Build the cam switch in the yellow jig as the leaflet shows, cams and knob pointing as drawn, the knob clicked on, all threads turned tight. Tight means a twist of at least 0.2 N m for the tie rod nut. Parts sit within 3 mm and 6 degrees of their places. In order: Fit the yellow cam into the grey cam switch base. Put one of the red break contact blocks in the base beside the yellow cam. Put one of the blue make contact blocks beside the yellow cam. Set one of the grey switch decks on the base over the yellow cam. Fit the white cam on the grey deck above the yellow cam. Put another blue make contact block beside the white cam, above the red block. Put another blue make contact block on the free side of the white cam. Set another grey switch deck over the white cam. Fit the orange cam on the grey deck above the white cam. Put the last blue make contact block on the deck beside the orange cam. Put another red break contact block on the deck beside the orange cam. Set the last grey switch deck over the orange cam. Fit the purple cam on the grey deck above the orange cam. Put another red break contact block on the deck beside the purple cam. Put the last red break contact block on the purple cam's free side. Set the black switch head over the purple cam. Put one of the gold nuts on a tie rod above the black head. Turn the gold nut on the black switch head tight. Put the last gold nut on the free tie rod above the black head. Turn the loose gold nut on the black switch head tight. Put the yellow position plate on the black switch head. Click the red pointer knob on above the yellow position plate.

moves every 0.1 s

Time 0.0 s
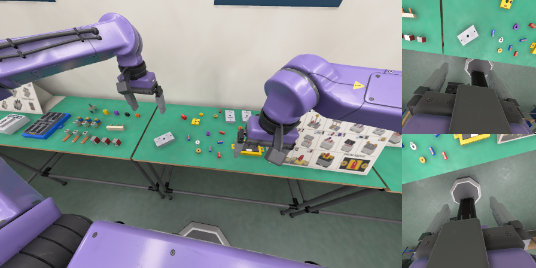C550 R537584298500600500599500483094e608525253 L452580344500600500599500484094e394530284

hold
B500500494
B500500480
R501500500 L501500500 B500500461
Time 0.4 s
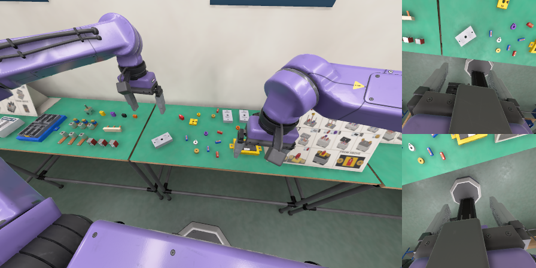C550 R537584298500600500599500483094e608525253 L452580344500600500599500484094e395530284

B500500446
R503500499 L504499500 B500500441
R502500499 B500500446
B500500459
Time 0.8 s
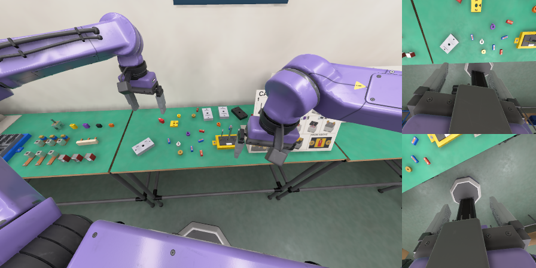C550 R537584298500600500599500483094e607525254 L453580344500600500599500483094e393530282

B500500477
L496501500
R497500501
hold
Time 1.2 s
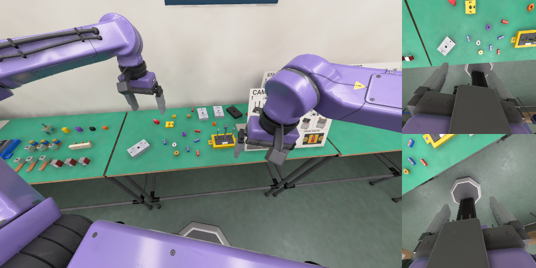C550 R537584298500600500599500483094e608525253 L452580344500600500599500483094e395530284

hold
L501499499
hold
hold
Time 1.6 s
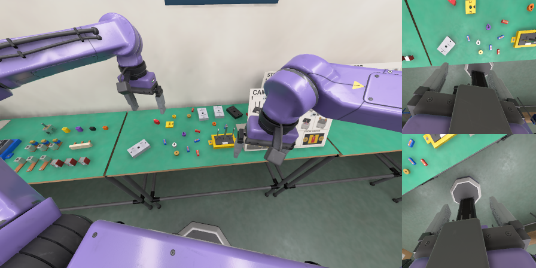C550 R537584299500600500599500483094e607525253 L452580344500600500599500483094e394530284

hold
hold
hold
R512500500500502500500 L501509506500500500460
R525500500500506500500 L503519513501500500460
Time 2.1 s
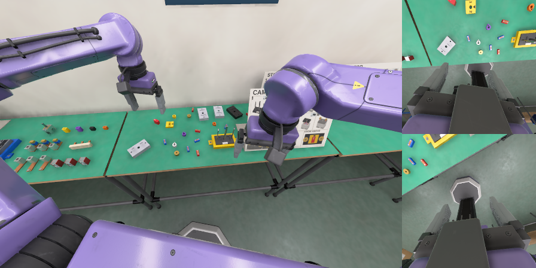C550 R538584299500600500599500483094e608526253 L452580345500600500599500483085e394530284

R546500501500511500500 L505536524502499500460
R562500502500515500500 L507548533503499500481
R573500505500518500500 L508556540503499499500e512521530
R576500509500520500500e531534468 L507557546504499499500e515524532
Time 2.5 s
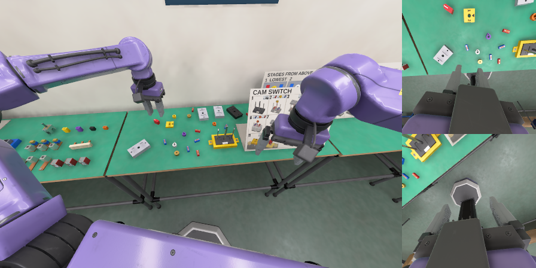C550 R556584299499600500595501468094e618533242 L454595354500600502599500484036e398534291

R575500517500521499500e524532477 L506556550504499499500e519526534
R573500525499521499500 L504554555505499499500
R571500533499521499500 L504551558
R569501538500521499500 L503549560505499499500
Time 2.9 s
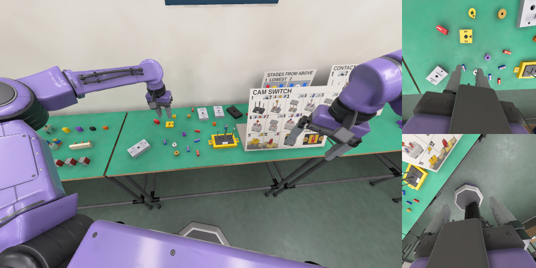C550 R581584307499600500584501446094e625542236 L456613372501600506599500486036e406543303

R564501539500521499500 L502546562505499500500e537535532
R557500537500520498500 L502544562505499500500e540540529
R544500530500516498500 L502540559505499500500e544543527
R530499522500512499500 L501536553505499499500
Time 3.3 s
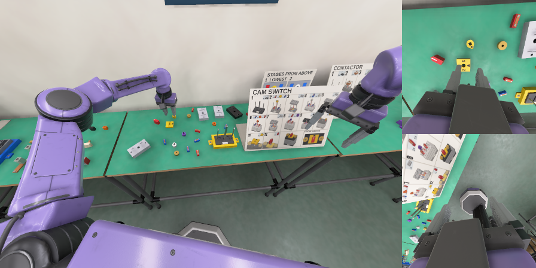C550 R601584319499600500569500428094e624541239 L457628393501600510599500487036e420556314

R517500512 L501527541
L501519529
R502499500501501499500 L501510516
L501504507502500500500
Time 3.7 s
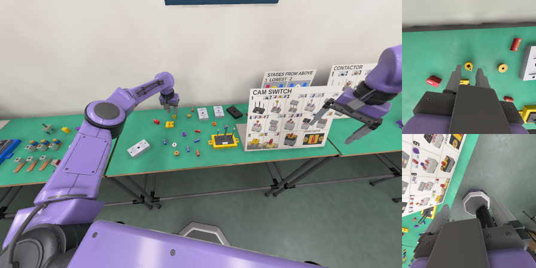C550 R605585322500600500565500424094e624541241 L457637404502599512599500487036e432568318

hold
hold
hold
hold
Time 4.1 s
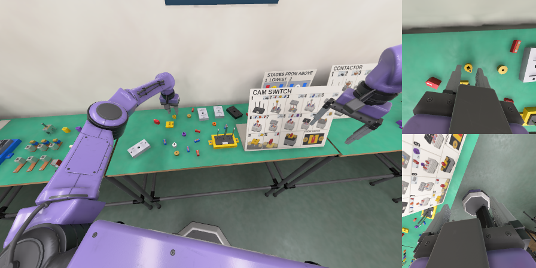C550 R605584322500600500565500424094e624541241 L457637405502599514599500487036e432568318

hold
R500500500 L499509500
L499518500
L499523500
L500521500
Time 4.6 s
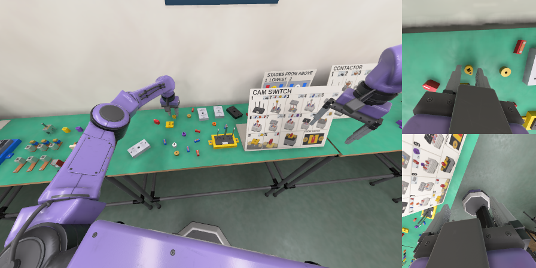C550 R605584322500600500565500424094e624541241 L457640405502599514599500487036e433570318

L500513500
hold
hold
hold
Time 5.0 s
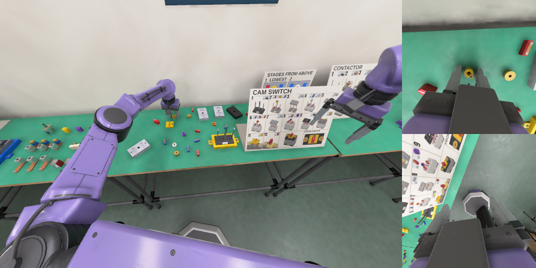C550 R605584322500600500565500424094e624541241 L457645405502599514599500487036e434572318

L500500500500500500464
L500500500
hold
hold
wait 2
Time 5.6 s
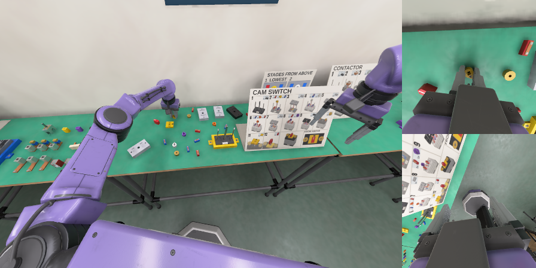C550 R605584322500600500565500424094e624541241 L457645405502599514599500487021e434572318

L500488500
L501476498500502500500
L506467490500508500500
L514469478500515500500e472470493
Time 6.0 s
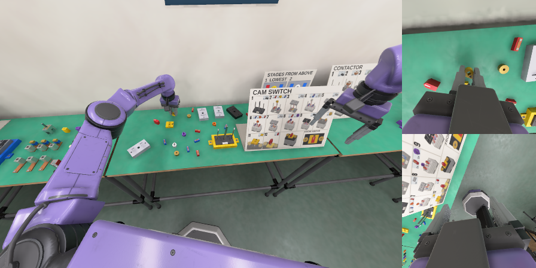C550 R605585322500600500565500424094e624541240 L458637403502599514598500482021e431567318

L525480461500523500500e464470490
L533493449499528500500
L531510452499527500500
L524523464499522500500
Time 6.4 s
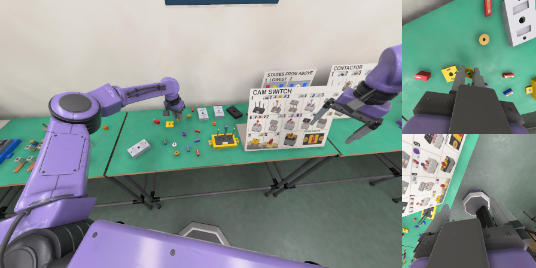C550 R605584322500600500565500424094e624541241 L468635388506599513589501454021e420558315

L513530480499514500500
L506529491
L501520497
hold
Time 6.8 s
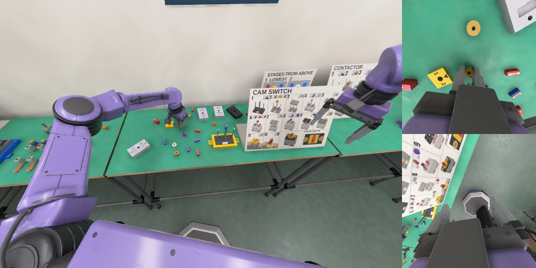C550 R605584322500600500565500424094e624541240 L471644385507599512584500446021e420561315

hold
hold
hold
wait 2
L500500500500500500510
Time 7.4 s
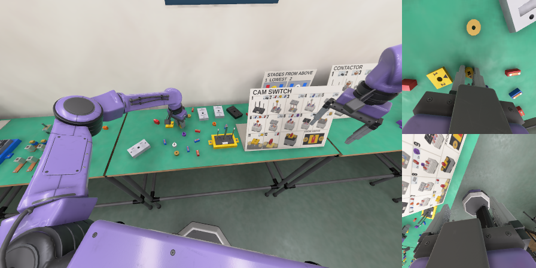C550 R605584322500600500565500424094e624541241 L470644385507599512584500446021e420561315

L500500500500500500509
hold
hold
L500494500
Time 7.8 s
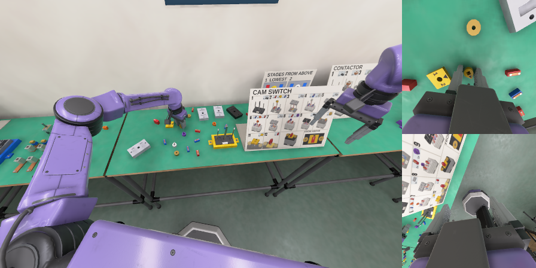C550 R605584322500600500565500424094e624541241 L470644385507599512584500446030e420561315

L500484500
L500478500499504501500e498494498
L499478498495510503500
L498482497490521508500
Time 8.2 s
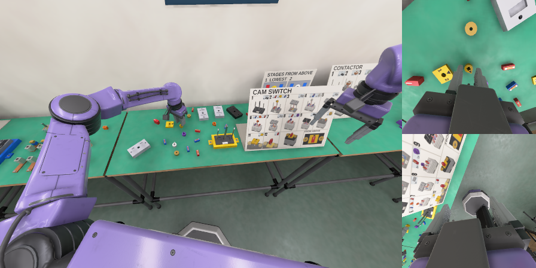C550 R605584322500600500565500424094e624541241 L470638385506599508581500441030e419559315

L497486496485533515500
L498490497483543521511
L499495498483548525500
L500499499486547526500
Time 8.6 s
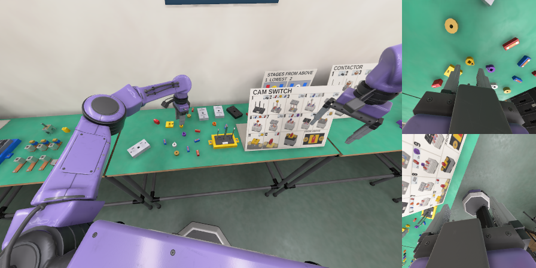C550 R605584322500600500565500424094e624541240 L469634384486599493549501413041e434562317

L500503500491541525500e543516502
L500503501495530519500
L500502501498517511500
hold
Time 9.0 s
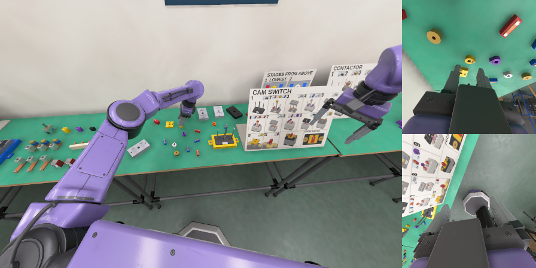C550 R605585322500600500565500424094e624541241 L469636384460591496510500401041e446567318

hold
hold
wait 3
L499510500
L499519500
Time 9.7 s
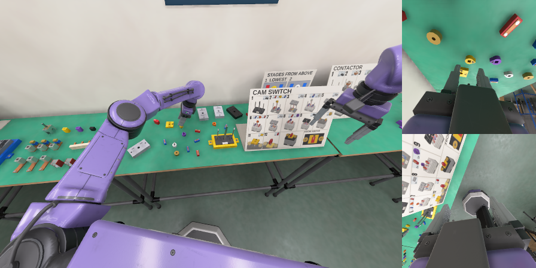C550 R605585322500600500565500424094e624541241 L470636384459591496509500400041e446567318

L499524499
L500521499
L500513500
L500507500
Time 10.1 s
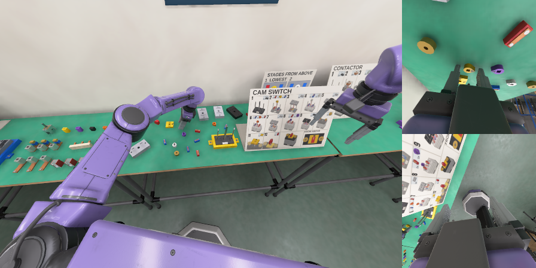C550 R605585322500600500565500424094e624541240 L469644384459591496510500400041e447571318

hold
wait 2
L500500500500501500460
hold
hold
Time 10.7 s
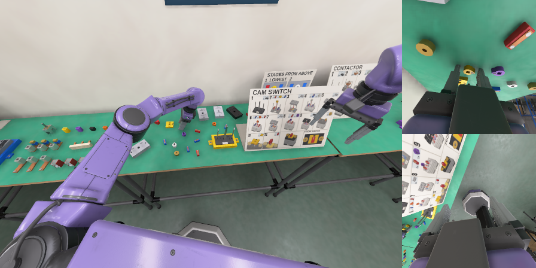C550 R605585322500600500565500424094e624541241 L469644384459591496509500400041e448571318

hold
hold
hold
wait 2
L500488500
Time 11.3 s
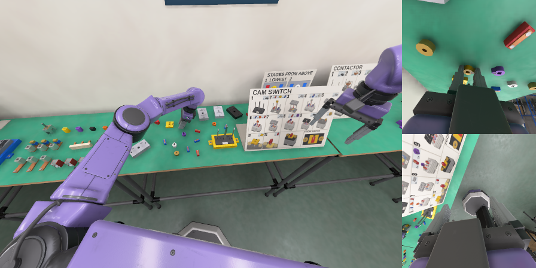C550 R605585322500600500565500424094e624541241 L469644384459591497509500400025e447571318

L501477498
L508466493500504500500
L517462485500511500500e486471498
L531462474500524500500e483465496
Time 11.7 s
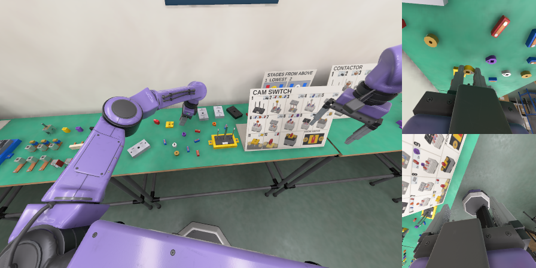C550 R605585322500600500565500424094e624541241 L473633381459591500501500400025e445564318

L544465465500536500500e483465494
L554468459500545500500e488468493
L559470458499549500500e494476494
L564471462499551500500e501483495
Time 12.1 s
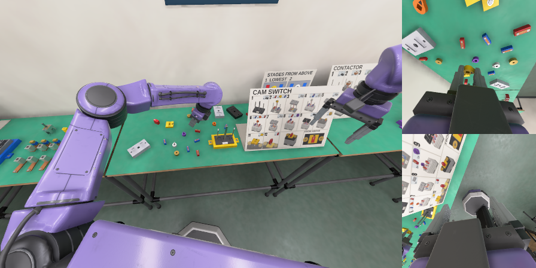C550 R605584322500600500565500424094e624541241 L491622368465591521451500413025e440553316

L566470467500552500500e508489497
L570469475500552500500e513496498
L571469482500551500500e518501499
L567475488500547500500e519506500
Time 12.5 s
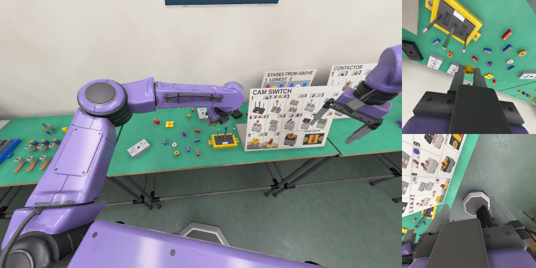C550 R605584322500600500565500424094e624541241 L515611359482591537410500457025e444550315

L558484492500541499500e517511502
L540498496500529499500
L523508499500516499500
L509510500
